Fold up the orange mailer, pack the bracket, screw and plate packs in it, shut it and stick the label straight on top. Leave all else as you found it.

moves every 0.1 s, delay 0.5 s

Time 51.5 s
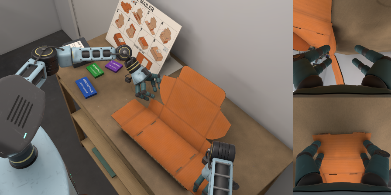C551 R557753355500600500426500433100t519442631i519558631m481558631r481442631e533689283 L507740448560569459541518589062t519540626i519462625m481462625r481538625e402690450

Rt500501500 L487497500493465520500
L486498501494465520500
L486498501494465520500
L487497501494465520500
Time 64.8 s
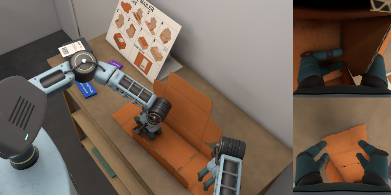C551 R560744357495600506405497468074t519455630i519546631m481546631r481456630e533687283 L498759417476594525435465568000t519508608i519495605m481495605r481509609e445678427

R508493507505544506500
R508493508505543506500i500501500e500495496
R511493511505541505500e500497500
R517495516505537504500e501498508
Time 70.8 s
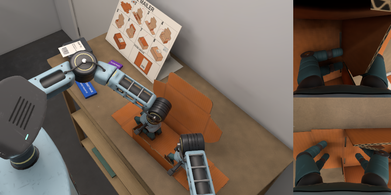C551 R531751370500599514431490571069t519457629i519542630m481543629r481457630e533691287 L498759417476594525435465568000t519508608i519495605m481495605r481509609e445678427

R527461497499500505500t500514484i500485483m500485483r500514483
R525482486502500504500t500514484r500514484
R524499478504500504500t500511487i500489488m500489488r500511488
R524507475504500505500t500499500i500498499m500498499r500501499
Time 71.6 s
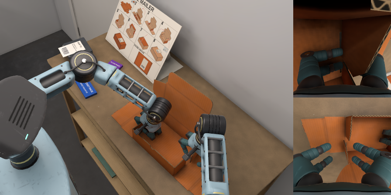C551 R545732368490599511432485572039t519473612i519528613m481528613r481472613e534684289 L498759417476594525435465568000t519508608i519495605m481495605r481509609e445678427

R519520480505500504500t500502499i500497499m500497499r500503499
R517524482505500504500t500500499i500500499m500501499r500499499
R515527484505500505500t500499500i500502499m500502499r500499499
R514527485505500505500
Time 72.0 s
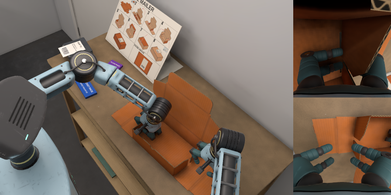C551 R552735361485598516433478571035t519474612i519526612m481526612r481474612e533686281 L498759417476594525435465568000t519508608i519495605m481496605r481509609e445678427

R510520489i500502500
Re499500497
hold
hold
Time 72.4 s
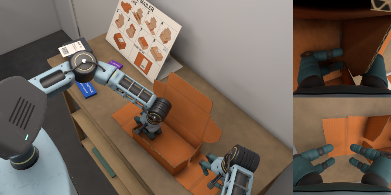C551 R559743354479595522434469569035t519474611i519525611m481526611r481474611e532689276 L498759417476594525435465568000t519508608i519495605m481496605r481509609e445678427

hold
hold
R498513500 L499510500t500492495i500507497m500506497r500490492
R497525500500501500500 L499512500t500489492i500512492m500511492r500484487
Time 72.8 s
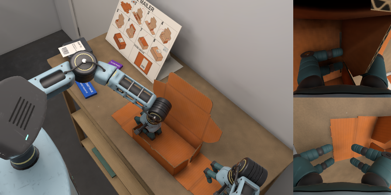C551 R561747351477594525435466568036t519474611i519526611m481526611r481474611e531691275 L498759417476594525435465568000t519508608i519495605m481496605r481509609e445678427

R496529501 Lt500488491i500513491m500512491r500483486
R497523502
R494514506 L498511501
R492505509501500501500
R493494508506500505500
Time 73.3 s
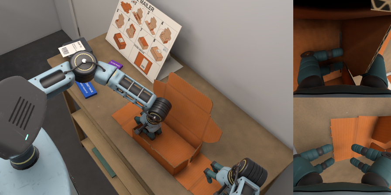C551 R561749351477594524435466568036t519474611i519526611m481526611r481474611e531691275 L498759417476594525435465568000t519508608i519495605m481496605r481509608e445678427

R495485506511500510500
R496479505516500514500
R496476506518500516500t500501499
R494476507518500517500t500501500i500499500m500499500
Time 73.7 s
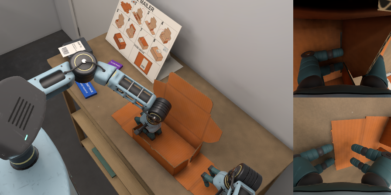C551 R559756352477594525436466569036t519474611i519526611m481526611r481474611e531693275 L498759417477594525435466568000t519508608i519496604m481496604r481508607e445678428

R492476509518499516500t500503498i500496498m500496498r500505498
R489477513514499512500t500504499i500495498m500495498r500505498
R486479516509500508500t500504498m500495498r500506498
R483482520504500504500
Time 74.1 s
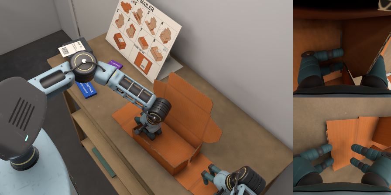C551 R558750353465586538442448562037t519472612i519526611m481526611r481473612e530694273 L498759417477594525435466568000t519508608i519496604m481497604r481508607e445678428

R484485519501500501500m500499500r500502500
R493488509t500498502i500501501m500502501r500499501
R504491496t500496503i500503502m500504502r500496502
R514497486t500493505i500509505m500509505r500491505
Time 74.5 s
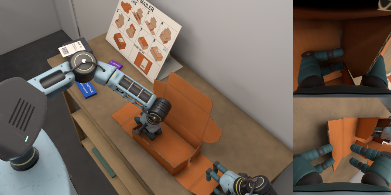C551 R556742355453573550450431553030t519476609i519522609m481522609r481477609e530695272 L498759417477594525435466568000t519508608i519496604m481497604r481508607e445678428

R517504483t500497501i500504502m500504502r500496502
R516510483t500491506i500510507m500510507r500490507
R515514485500500501500i500509506m500509506r500491506
R512517487501500501500t500491508i500510508m500510508r500490508
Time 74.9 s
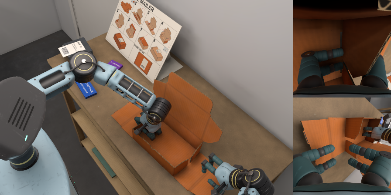C551 R552738359453572551450431552029t519477609i519522609m481522609r481478609e530694273 L498759417477594525435466568000t519508608i519496604m481496604r481508607e445678428

R510519490502500502500t500494505i500507506m500507506r500493506
R506518494503500503500t500495508i500506508m500506508r500494508
R503517497503500503500t500497505
R501512499502500502500m500502503
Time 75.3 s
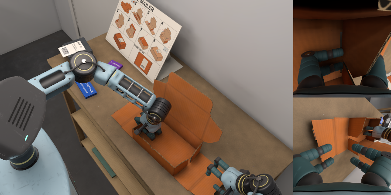C551 R558740353452571551451430552049t519467616i519532616m481532616r481468616e530694272 L498759417477594525435466568000t519508608i519496604m481497604r481508607e445678428

hold
R500502501
hold
hold
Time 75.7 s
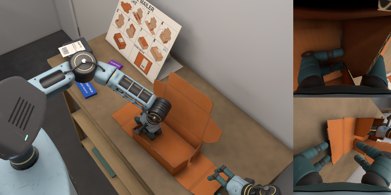C551 R561745350450569553453427550063t519460624i519540624m481540624r481460623e530697273 L498759417477594525435466568000t519508608i519496604m481497604r481508607e445678428

R496498505504500505500t500497505i500502504m500502505r500498504
R493495509509500509500t500495506i500505505m500505506r500495505
R489494514511500511500
R486495517511500510500t500494502i500505502m500505502r500494503
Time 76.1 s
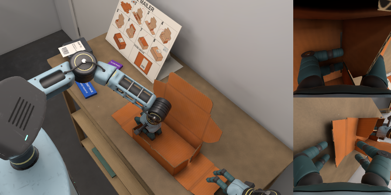C551 R561747350449567554454426549065t519459625i519541626m481541625r481459626e530698274 L498759417477594525435466568000t519508608i519496604m481497604r481508607e445678428

R483495520511500510500t500494501
R481494521512500511500t500493500i500504500m500504500r500493501
R481493521512501511500t500493500i500503500r500494500
R482492520512501511500t500492499i500505500m500505500r500492500
R484491519511500510500t500493499
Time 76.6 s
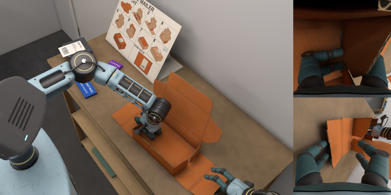C551 R559745353444558559460418542074t519455631i519546631m481546631r481455630e530700275 L498759417477594525435466568000t519508608i519496604m481497604r481508607e445678428

R485489517510500510500t500495499i500504500m500504500r500495499
R489485513510500510500t500501500
R491482510511500510500
R493480509512500510500t500505502i500494501m500494501r500506502
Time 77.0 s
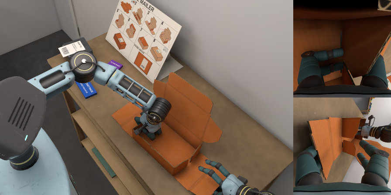C551 R552742360438541567472409530087t519446631i519550631m481550631r481447631e529704276 L498759417477594525435466568000t519508608i519496604m481497604r481508607e445678428

R492480509512500510500t500510502i500487501m500487501r500513503
R491481510512500511500t500514502i500481501m500482501r500519503
R490483512512500511500t500509501i500489501m500489501r500513502
R488486514511500511500t500505500i500496500m500496500r500507500
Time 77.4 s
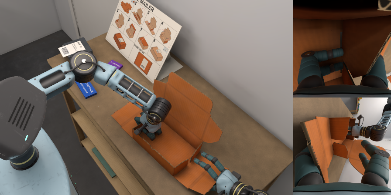C551 R548737364434525571483403519095t519442630i519554631m481554631r481441630e528706277 L498759417477594525435466568000t519508608i519496604m481497604r481508607e445678428

R487489515510500510500t500503499i500498499m500498499r500505499
R490493512507500507500t500502499i500500499m500501499r500503499
Ri500501499m500501499
R496501505t500498500i500504500m500504500r500500499
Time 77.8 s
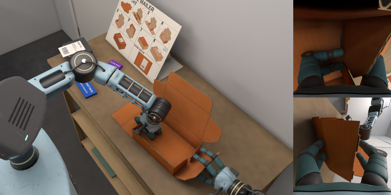C551 R545731367432510573493400507072t519452632i519540632m481541632r481452633e527709278 L498759417477594525435466568000t519508608i519496604m481497604r481508607e445678428

R497504503500500500500t500497500i500507500m500507500r500499500
R497506503t500496500i500509500m500509500r500497500
R498507503t500500499i500505499m500504499r500499499
R498507504499500499500
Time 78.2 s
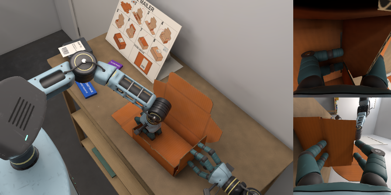C551 R542727371432495573504400497066t519456631i519538632m481539632r481454632e526712280 L498759417477594525435466568000t519508608i519496604m481497604r481508607e445678428

R498506504t500504499i500498499m500497499r500502499
R497506504t500507500i500489500m500490500r500509500
R497506503499500499500t500514500i500478498m500479499r500520499
R497506504t500521498i500469493m500469494r500531494
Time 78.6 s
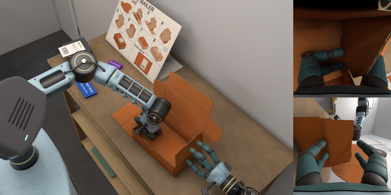C551 R541729371432495573504400497077t519452631i519546631m481546632r481454632e525712280 L498759417477594525435466568000t519508608i519496604m481497604r481508607e445678428

R497505504t500524495i500466488m500465489r500536489
R496505505498500499500t500518495i500476489r500526489
R496506505497500498500t500507496i500492495m500492495r500509495
R496506506495500495500t500479497i500528498m500529498r500472498
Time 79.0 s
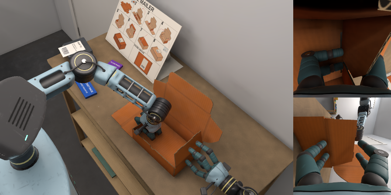C551 R541731372432496573502400497066t519458631i519540631m481540631r481459631e525713281 L498759417477594525435466568000t519508608i519496604m481497604r481508607e445678428

R495507506493500493500t500488483i500520492m500519491r500482490
R494508507491500492500t500486484i500518493m500517491r500482492
R494508508490500491500t500494491i500508495m500509494r500491495
R494507507489500490500t500500499i500504498m500504497r500495498
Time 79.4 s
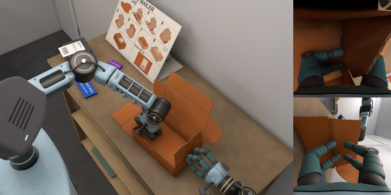C551 R540733373432498573501400499007t519482626i519506621m481506622r481493622e525713281 L498759417477594525435466568000t519508608i519496604m481497604r481508607e445678428

R494507507487500488500t500502499i500495496m500496496r500504496
R495506507484500486500t500508496i500486493m500486493r500513493
R496505506481500483500t500509496i500485492m500484493r500515492
R496505506480500481500t500511493i500483488m500482488r500517488
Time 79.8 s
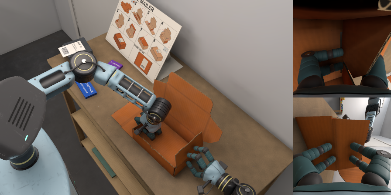C551 R538735375432511572492401508038t519474611i519528615m481528615r481472615e526711280 L498759417477594525435466568000t519508608i519496604m481497604r481508607e445678428

R496505505478500480500t500495502i500507501m500506501r500494501
R496505505477500479500i500511504m500513504e509473504
R496505505477500479500i500515507m500518507
R495506506477500479500i500512505m500515505
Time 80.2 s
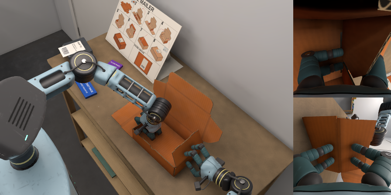C551 R536738376434530569480405522027t519478609i519521610m481522610r481478610e528706278 L498759417477594525435466568000t519508608i519496604m481497604r481508607e445678428

R496507506476500478500t500499500i500510504m500511503
R497508505476500478500i500507503
R497509504476500478500
R498510503476500478500
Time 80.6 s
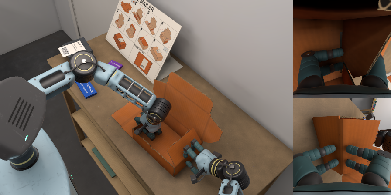C551 R535740377447563556457422546029t519475610i519521607m481523608r481477609e531698279 L498759417477594525435466568000t519508608i519496604m481497604r481508607e445678428

R499512503476500478500i500502501m500504501
R498514501475500480500t500503499i500496499m500496499r500504498
R498517499474500482500i500494498m500494498r500505498
R497518497477499488500t500503499
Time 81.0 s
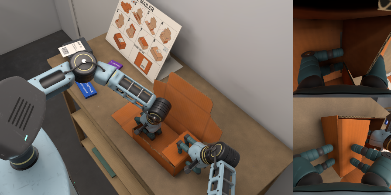C551 R535743378465586537441450563036t519474610i519527611m481527611r481475610e533691285 L498759417477594525435466568000t519508608i519496604m481497604r481508607e445678427

R497519495481499494500t500502498i500496497m500496497r500504498
R496519494486499500500m500497498
R497518493490499504500t500504498i500496497m500496497r500506498
R498513494494500504500t500504499m500496498
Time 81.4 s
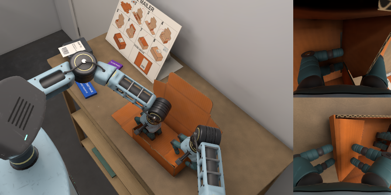C551 R535746378485598514433479571033t519476609i519526611m481526611r481477609e533687296 L498759417477594525435466568000t519508608i519496604m481496604r481508607e445678427

R500508496t500504499i500496498r500506498
R502504497t500504499i500496499m500495499r500506498
R503502497t500504499i500496499m500495499r500506498
Rt500504499i500495499m500494499r500506499
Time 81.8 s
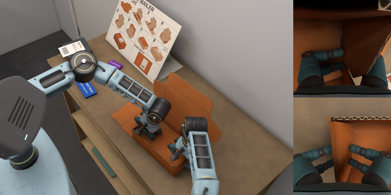C551 R534752375491599494432499573026t519478607i519521608m481521607r481480607e532687304 L498759417477594525435466568000t519508608i519496604m481497604r481508607e445678427

Rt500504499i500494498m500494498r500506498
R500500500t500504499i500494498m500493498r500506498
R500499501t500504498i500493497m500493497r500507497
R500498501t500504499i500493497m500493497r500507497
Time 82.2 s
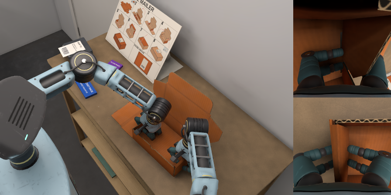C551 R534755374489599490432499573017t519483607i519517606m481517606r481485606e532688304 L498759417477594525435466568000t519508608i519496604m481497604r481508607e445678427

Rr500507497
Rt500503499m500494497r500507497
Rt500503498i500494496m500494496r500507496
Ri500494495r500508495
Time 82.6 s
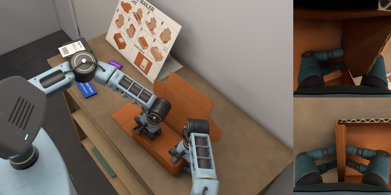C551 R534755373489599490432500573008t519488606i519512606m481513606r481489605e532688304 L498759417477594525435466568000t519508608i519496604m481497604r481508607e445678428

Rt500504498i500493495m500493495
Rt500504497i500493494m500493494r500509494 L498511501501500502500
Ri500492494m500492494
Rt500504497m500492493r500510493
Ri500491493m500491493
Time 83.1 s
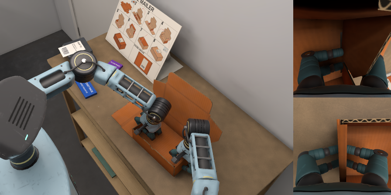C551 R535755373489599490432499573004t519490606i519510606m481510606r481491605e532688304 L498759417477594525435466568000t519508608i519496604m481497604r481508607e445678428

R499502502t500505496r500511492
R499506502i500491492m500490492
R499508502t500503498i500495496m500495496r500506496
R499508502t500500501i500500501m500501500r500500501
R498508502t500498501i500503501m500503501r500498501
R498508503t500497501i500503501m500503501r500497501
R498507503t500498500
R498507502m500501500
R499509501
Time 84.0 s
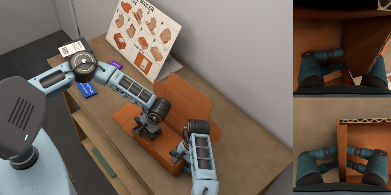C551 R535755373489599491432499573004t519490605i519510605m481510605r481490605e532688304 L498759417477594525435466568000t519508608i519496604m481497604r481508607e445678427

R499511501t500500499r500501499
R499513501i500500499
R499516500
R499516500t500501499r500502499
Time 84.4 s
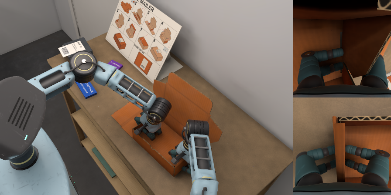C551 R534757374489599491432499573011t519486606i519513606m481514606r481487606e532689305 L498759417477594525435466568000t519508608i519496604m481497604r481508607e445678427

hold
Rt500502499
hold
Rr500503499
